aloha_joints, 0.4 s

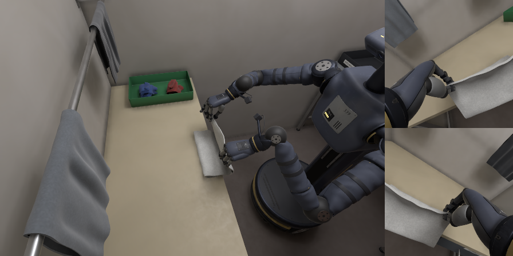R joints 57 37 -45 108 35 -77 49, 628 -145 928, 27 16 -95, 96 5 28, 0, tips 15 35 125, 21 50 125, 4 49 125, -12 47 121, -28 88 110. L joints 52 18 -40 108 16 -92 50, 615 72 927, 28 -13 -95, -96 -5 -28, 0, tips 16 -35 125, 21 -48 125, 9 -51 126, -13 -47 121, -28 -49 110. Torso joints 576. Base. Camera 814 494 1636, -10 -64 -76, -99 15 0
[0.905, 0.322, -0.704, 1.892, 0.281, -1.600, 0.875, 0.00, 0.016, -0.035, 0.125, 0.021, -0.048, 0.125, 0.009, -0.051, 0.126, -0.013, -0.047, 0.121, -0.028, -0.049, 0.110, 0.991, 0.647, -0.781, 1.888, 0.607, -1.340, 0.851, 0.00, 0.015, 0.035, 0.125, 0.021, 0.050, 0.125, 0.004, 0.049, 0.125, -0.012, 0.047, 0.121, -0.028, 0.088, 0.110, 0.576, 0.000, 0.000, 0.000]

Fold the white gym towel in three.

[0.975, 0.261, -0.679, 1.650, 0.392, -1.605, 0.804, 0.00, 0.020, -0.073, 0.105, 0.019, -0.029, 0.115, 0.005, -0.038, 0.119, -0.013, -0.047, 0.121, -0.028, -0.049, 0.110, 1.077, 0.546, -0.813, 1.641, 0.718, -1.396, 0.746, 0.00, 0.020, 0.072, 0.106, 0.018, 0.028, 0.114, 0.005, 0.040, 0.120, -0.012, 0.047, 0.121, -0.028, 0.088, 0.110, 0.576, 0.000, 0.000, 0.000]
